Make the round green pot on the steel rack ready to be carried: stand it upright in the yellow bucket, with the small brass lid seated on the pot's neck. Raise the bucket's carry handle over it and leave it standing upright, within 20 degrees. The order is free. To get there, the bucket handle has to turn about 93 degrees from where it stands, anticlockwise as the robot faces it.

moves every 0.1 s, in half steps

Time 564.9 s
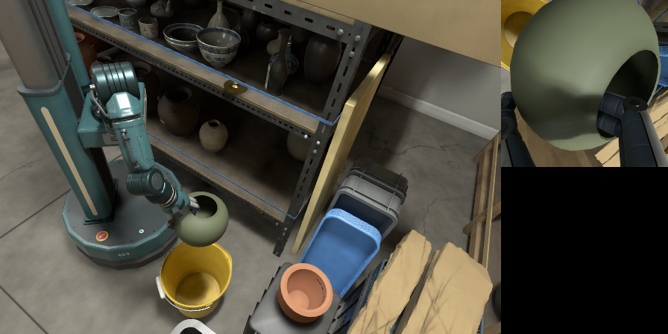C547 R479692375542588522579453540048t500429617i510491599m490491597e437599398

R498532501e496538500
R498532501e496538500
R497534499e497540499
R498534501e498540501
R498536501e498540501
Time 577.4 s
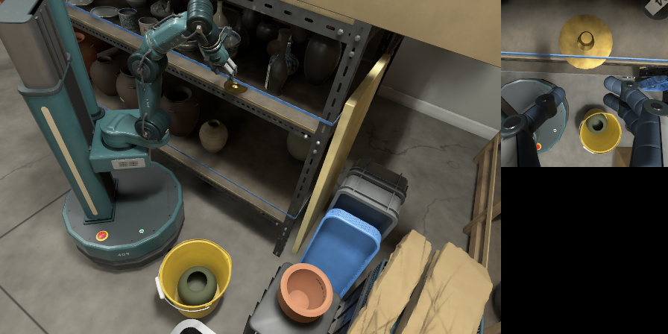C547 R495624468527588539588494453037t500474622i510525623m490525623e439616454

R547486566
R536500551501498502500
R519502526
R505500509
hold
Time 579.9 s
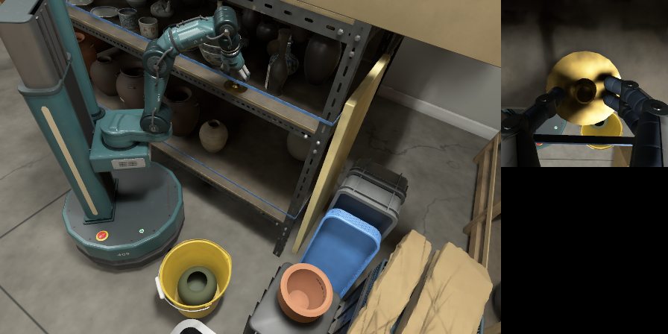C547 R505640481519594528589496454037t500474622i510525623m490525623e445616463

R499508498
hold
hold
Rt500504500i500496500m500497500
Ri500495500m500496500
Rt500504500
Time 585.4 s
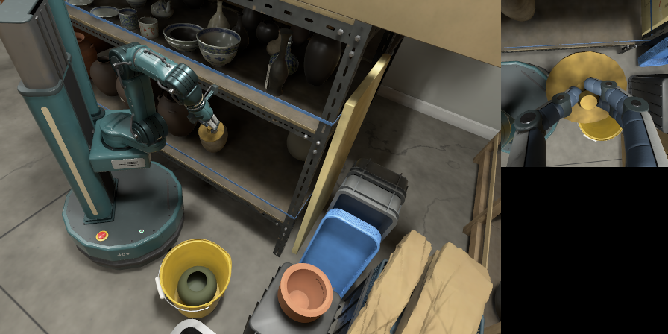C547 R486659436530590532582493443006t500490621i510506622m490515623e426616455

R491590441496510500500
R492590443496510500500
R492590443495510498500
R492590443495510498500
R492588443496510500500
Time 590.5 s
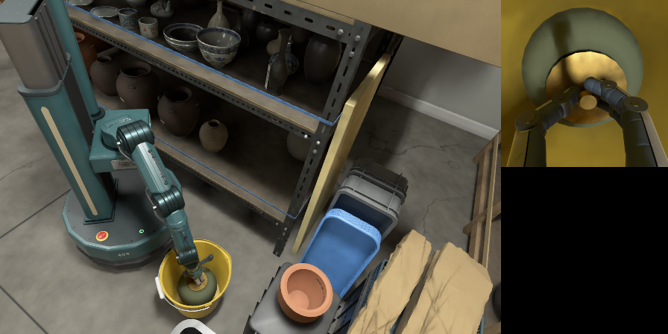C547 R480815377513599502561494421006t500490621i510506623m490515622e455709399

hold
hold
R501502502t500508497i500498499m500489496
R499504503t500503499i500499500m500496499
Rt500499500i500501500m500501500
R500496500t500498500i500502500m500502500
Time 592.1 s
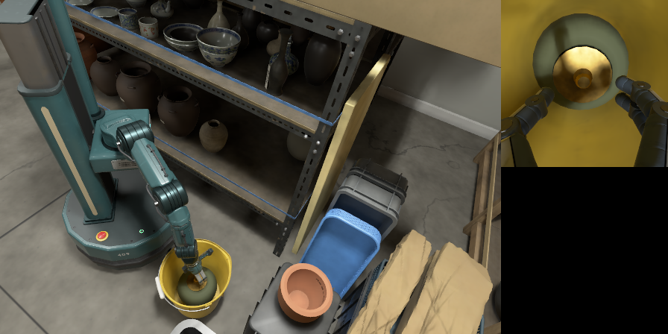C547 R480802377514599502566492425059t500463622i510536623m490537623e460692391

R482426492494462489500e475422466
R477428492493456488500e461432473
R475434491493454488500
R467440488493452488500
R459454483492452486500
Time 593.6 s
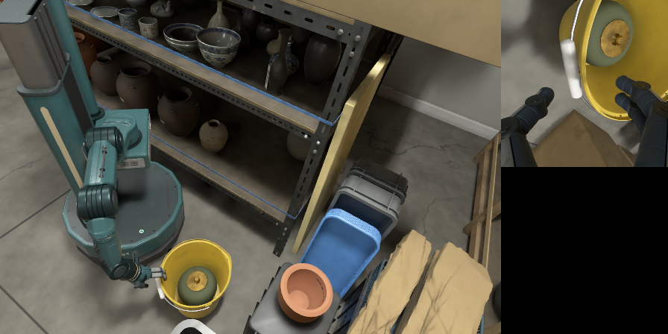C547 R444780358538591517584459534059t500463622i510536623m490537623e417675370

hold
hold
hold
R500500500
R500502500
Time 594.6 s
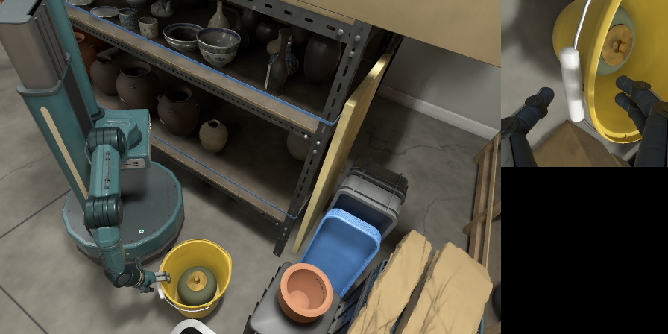C547 R448792360543588521579452538059t500463622i510536623m490537623e418688371

R515528508502500495500
R515510508
R515496508
R512482505
R509470504498500501500
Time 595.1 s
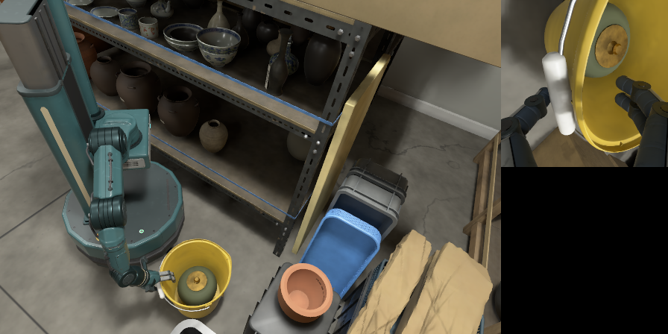C547 R451793361545587521579451537060t500462622i510536623m490537623e420691372

R506458503497500504500
R506450503497500506500
R514440509496500509500
R522432511497500511500t500503500
R532428517495500512500
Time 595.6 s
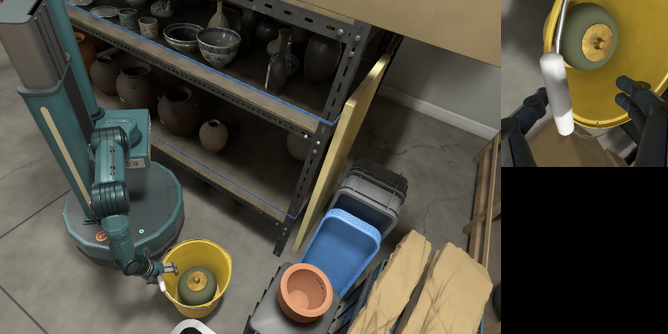C547 R454778363539590518582457538061t500461622i510536623m490537623e426673372

R541428521493500513500t500503500
R553434526495498512500t500503500
R559444530495498512500
R559456530495500512500
R558464528497500511500
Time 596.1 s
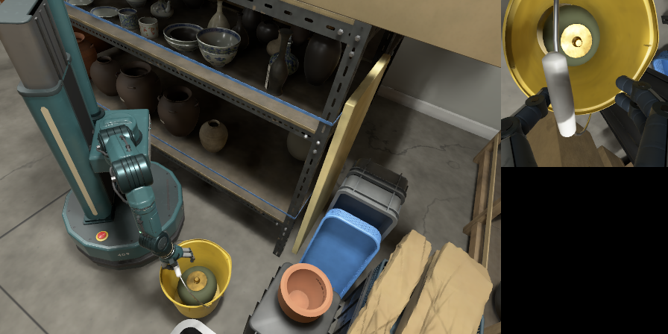C547 R470761370527595513586470541059t500463622i510536623m490537623e441655381

R553474526496500509500t500501501
R546484523495500507500
R540490519497500506500t500499500
R534494516498500505500
R525496512
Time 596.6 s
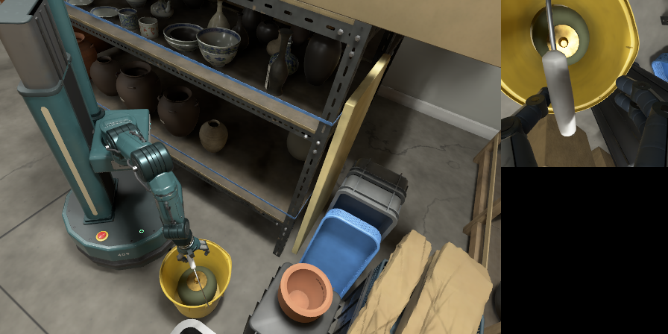C547 R481758375521597510588477542059t500463622i510536623m490537623e452651389

R519498510499500503500
R516498509
R513498507498500501500
R507498505498500501500
hold
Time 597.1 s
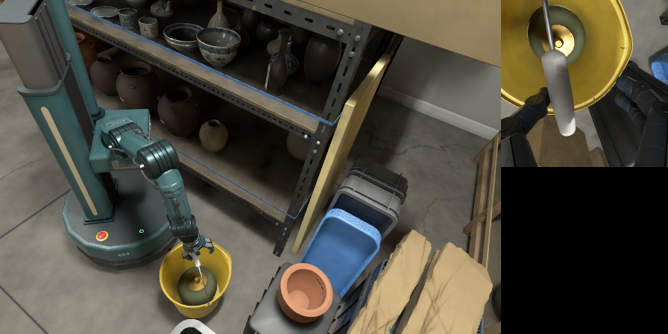C547 R484758377519598509588479542060t500463622i510536623m490537623e455651392

hold
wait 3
R498500501
hold
hold
R488494495t500496500i500504500m500503500
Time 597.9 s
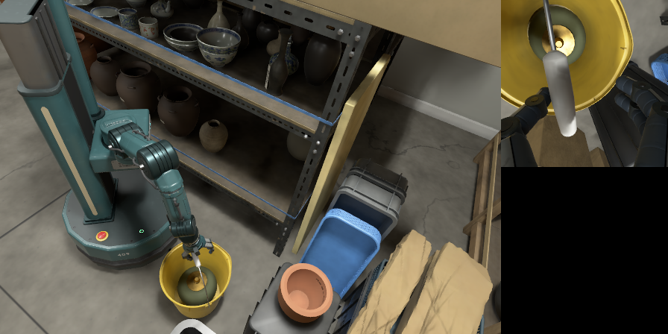C547 R484758377519598509588479542060t500463622i510536623m490537623e455651392

R477488492t500488500i500512500m500511500
R480472493t500485500i500515500m500514500
R488456495m500512500
R488442495503500496500
R486432494503500494500
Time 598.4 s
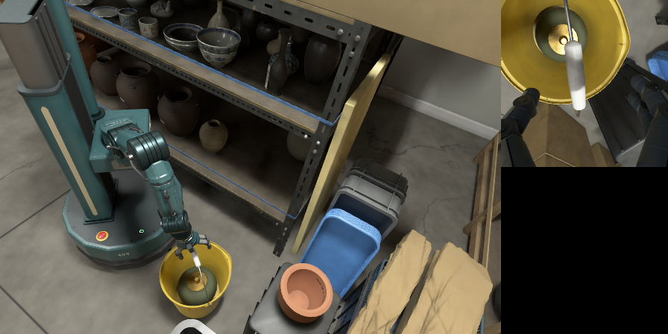C547 R479747375521597510588476541088t500448622i510551623m490551623e450644392

R482422492505500488500
R480420493506500486500
R480432493507500487500
R486450494507500492500
R494472497
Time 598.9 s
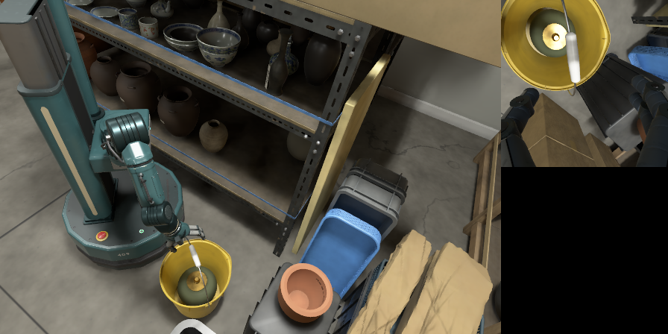C547 R475729373531594515585466540089t500447622i510551623m490551623e438632396

hold
R500498500499500498500
hold
hold
hold
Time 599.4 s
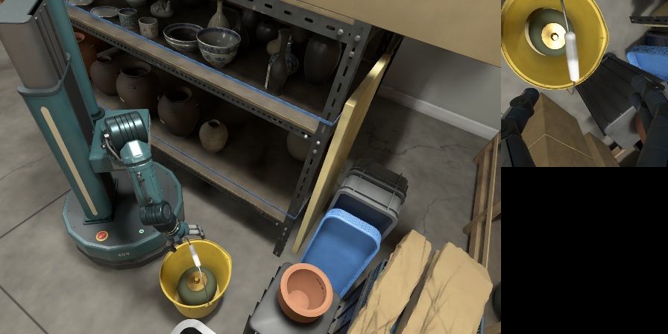C547 R475729373532594515585465540089t500447622i510551623m490551623e437632396

hold
hold
hold
hold
hold
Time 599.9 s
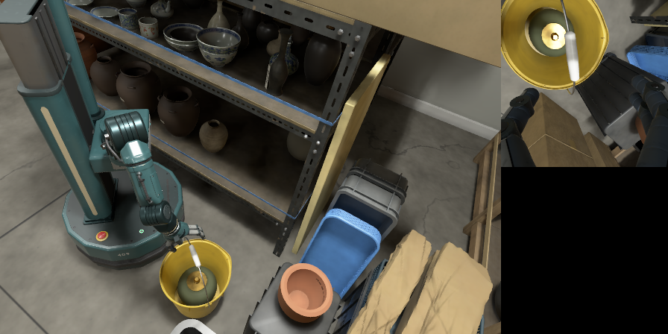C547 R475729373532594515585465540089t500447622i510551623m490551623e437632396

hold
hold
hold
hold
hold
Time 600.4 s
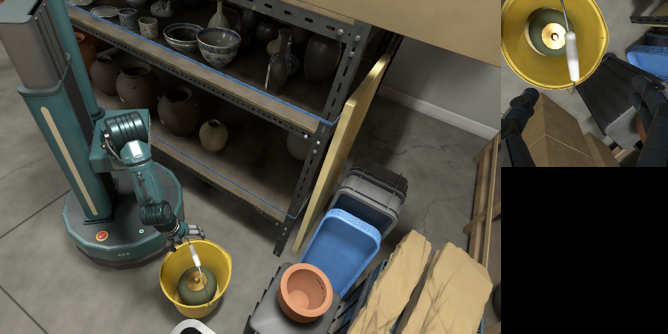C547 R475729373532594515585465540089t500447622i510551623m490551623e437632396

done
